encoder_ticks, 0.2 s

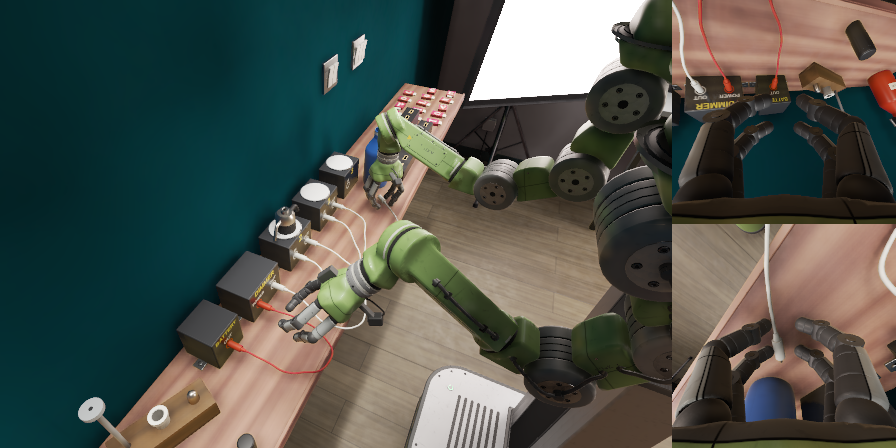R joints 10 3 40 65 128 137 75, 523 -279 20, 0 0 -100, 73 68 0, 25, tips 18 -21 146, 18 20 147, -18 20 147, -18 -21 146. L joints 3 -33 50 110 131 102 60, 498 290 167, 63 33 -70, -24 95 23, 26, tips 19 21 146, 18 -21 147, -18 -21 146, -18 20 147. Torso joints 746. Base. Camera 276 621 766, 30 -67 -68, -91 -42 2
2167,2077,2504,2786,3505,3609,2898,25,18,-21,146,18,20,147,-18,20,147,-18,-21,146,2077,1669,2619,3296,3539,3205,2726,26,19,21,146,18,-21,147,-18,-21,146,-18,20,147,746,0,0,2048

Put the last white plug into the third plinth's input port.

2167,2073,2516,2784,3495,3623,2888,25,18,-21,146,18,21,147,-18,21,146,-18,-21,146,2077,1669,2619,3296,3539,3205,2726,26,19,21,146,18,-22,146,-18,-20,146,-18,20,147,746,0,0,2048
